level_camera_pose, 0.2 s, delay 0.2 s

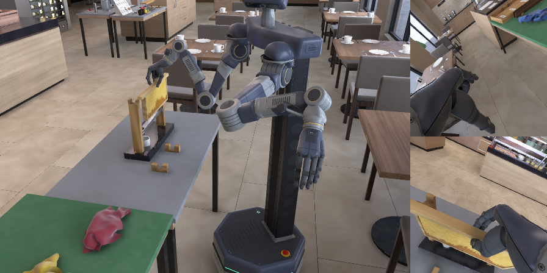R -271 619 1788, -12 95 -28, -96 -5 26, 18, tips 15 30 124, 23 63 125, 6 63 125, -10 43 56, -22 42 50. L 272 602 910, -13 99 -7, 23 10 97, 96, tips 15 12 123, 21 -106 124, 4 -106 125, -13 -107 122, -28 -104 102. Base. Camera 963, -1 46 89, 100 1 0
R432655697488595472404495526018t500500500i500500500m500500500r500500500l500500500 L568651478487599493523510597096t500500500i500500500m500500500r500500500l500500500 B500500500

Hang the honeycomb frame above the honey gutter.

R426654699487595471404495527003t505531487i498485494m500484493r500499500 L568651477487599493523510597096
